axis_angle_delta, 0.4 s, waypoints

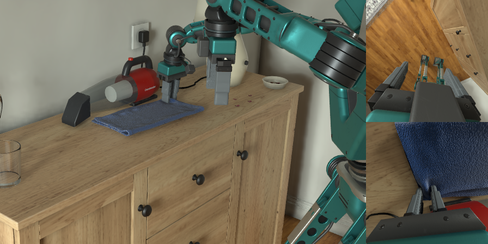R 475 -533 21, 7 -8 -99, 75 66 0, 24. L 449 143 277, 0 0 -100, 0 -100 0, 94. Camera 687 1356 696, -13 -92 -37, -99 12 4

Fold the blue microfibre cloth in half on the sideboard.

right position: 0.4 0.3 0.0; rotation: 0.00 0.52 -0.85 0.1; gripper: 0.8
left position: 0.0 0.0 0.0
